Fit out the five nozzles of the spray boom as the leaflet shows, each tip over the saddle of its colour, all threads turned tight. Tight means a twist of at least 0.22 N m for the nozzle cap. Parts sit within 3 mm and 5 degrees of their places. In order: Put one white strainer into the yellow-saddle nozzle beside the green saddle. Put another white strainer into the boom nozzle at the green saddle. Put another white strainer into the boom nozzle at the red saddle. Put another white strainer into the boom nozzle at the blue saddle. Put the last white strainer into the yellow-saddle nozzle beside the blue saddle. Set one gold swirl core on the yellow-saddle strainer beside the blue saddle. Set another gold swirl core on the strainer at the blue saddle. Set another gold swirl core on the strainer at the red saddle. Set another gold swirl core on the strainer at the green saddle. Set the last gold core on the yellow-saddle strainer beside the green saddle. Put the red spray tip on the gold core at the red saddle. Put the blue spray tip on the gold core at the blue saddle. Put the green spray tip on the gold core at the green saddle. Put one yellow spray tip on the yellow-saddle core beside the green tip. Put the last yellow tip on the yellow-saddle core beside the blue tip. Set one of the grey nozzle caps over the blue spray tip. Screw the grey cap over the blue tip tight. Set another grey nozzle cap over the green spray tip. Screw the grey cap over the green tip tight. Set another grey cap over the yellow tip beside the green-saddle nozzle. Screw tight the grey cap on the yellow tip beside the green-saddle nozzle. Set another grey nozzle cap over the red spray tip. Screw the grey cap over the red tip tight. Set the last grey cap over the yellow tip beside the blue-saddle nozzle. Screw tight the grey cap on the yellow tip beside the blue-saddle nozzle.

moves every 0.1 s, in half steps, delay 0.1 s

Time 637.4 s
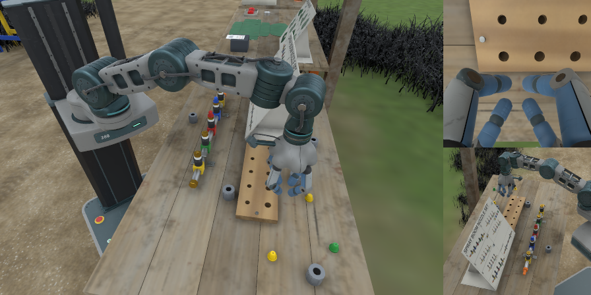C541 R538632359500600500581500558027t500477657i523500657m500523658r477500657e472561387

R500500500
hold
B508500500
B522500500
B537500500
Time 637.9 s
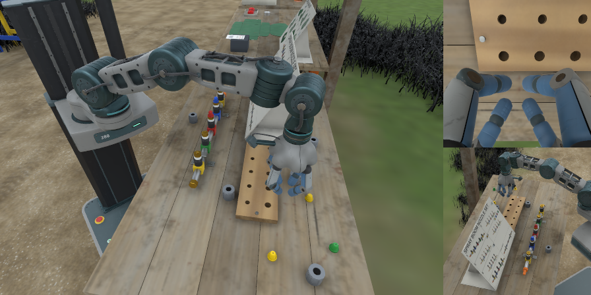C541 R540631358500600500581500558027t500477657i523500657m500523658r477500657e475561384

B549500499
B555500499
B557500500
B553500500
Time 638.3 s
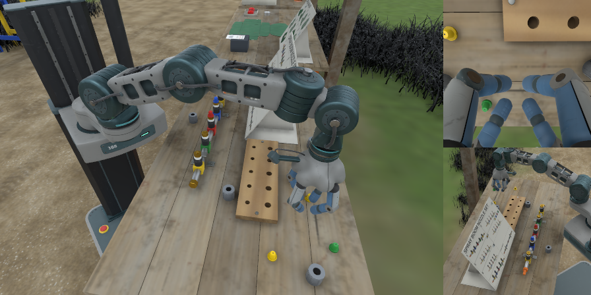C541 R553632340500600500582500558027t500477657i523500657m500523658r477500657e489561366

B545500500
B533500500
B519500500
hold
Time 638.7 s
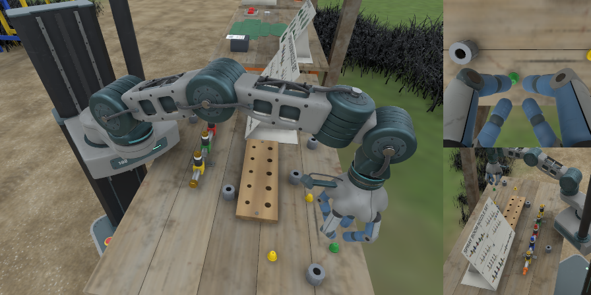C541 R564632326500600500582500558027t500477657i523500657m500523658r477500657e498561354

hold
hold
hold
hold
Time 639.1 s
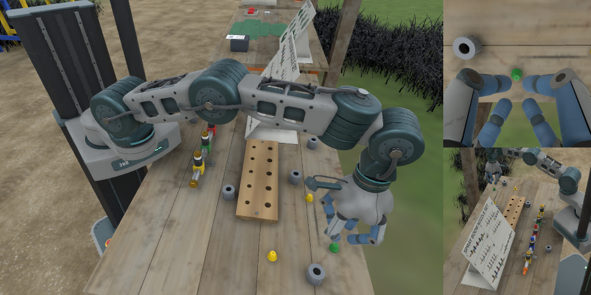C541 R564631326500600500582500558027t500477657i523500657m500523658r477500657e498561354

hold
R500518500
R500540500
R501558499
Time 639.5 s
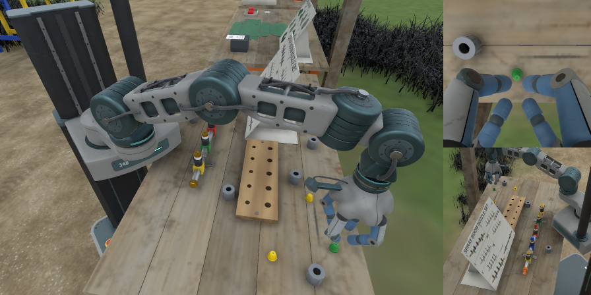C541 R564633326500600500582500558027t500477657i523500657m500523658r477500657e498561354

R501564499
R500554500
R500538500
R500518500
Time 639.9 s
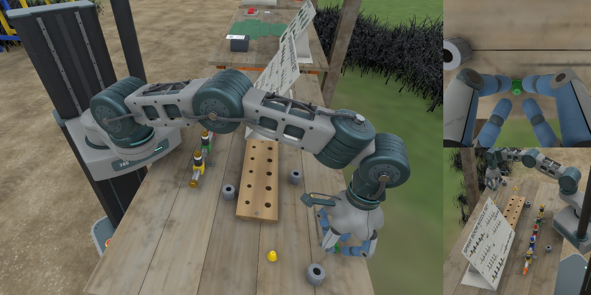C541 R564646326500600500582500558027t500477657i523500657m500523658r477500657e499567353

hold
hold
hold
hold
Rt500504500i496500500m500495500r504500500
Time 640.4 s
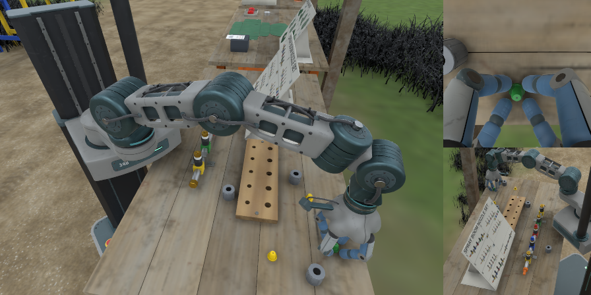C541 R564647326500600500582500558027t500477657i523500657m500523658r477500657e499567353

hold
Rt500505500m500495500r504500500
Rt500505500i496500500m500495500r504500500
Rt500505500m500495500r504500500
Rt500505500i496500500m500495500r504500500
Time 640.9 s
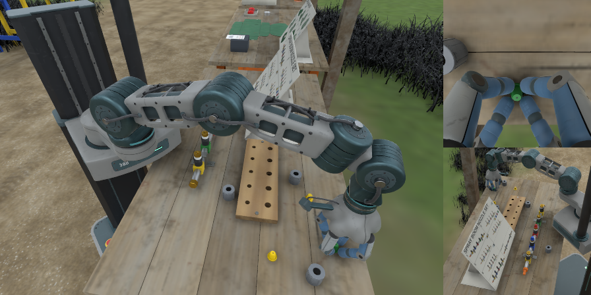C541 R564647326500600500582500558015t500483657i518500657m500517658r482500657e499567353

Rt500505500i496500500m500494499r504500500
Rt500499500i496500501m500500499r504500501
Rt500502499i499500500m500497499r501500500
Rt500505497i496500497m500492496r505500497
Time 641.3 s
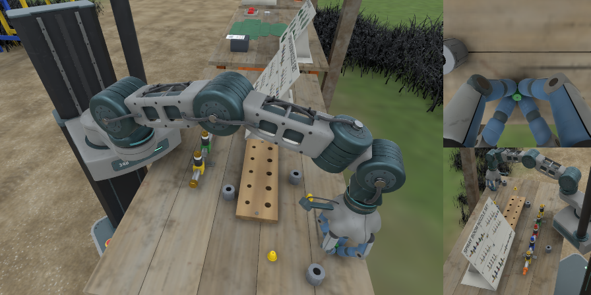C541 R564647326500600500582500558012t500485658i515500658m500516658r484500658e499567353

Rt500509496i491500494m500487494r509500494
Rt500510495i489500493m500485492r512500493
R500498500t500509496m500486493
R500484500i490500495
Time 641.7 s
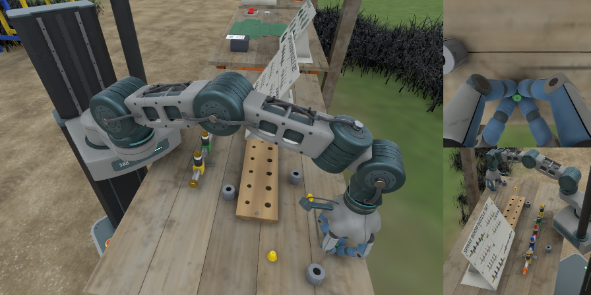C541 R564647326500600500582500558009t500486657i514500656m500515658r486500657e499567353

R496470504
R481456521
R463452540
R446456559
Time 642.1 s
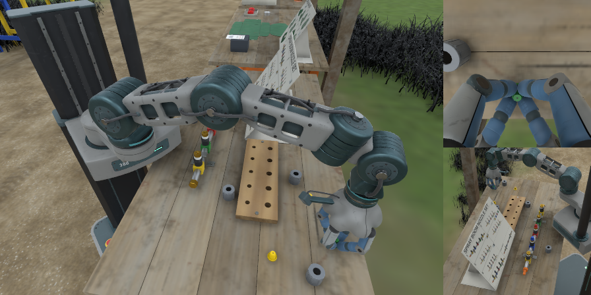C541 R563642327500600500582500558009t500487657i514500656m500515658r486500657e497562354

R433466572
R427474577
R426476578e431436526
R428478579
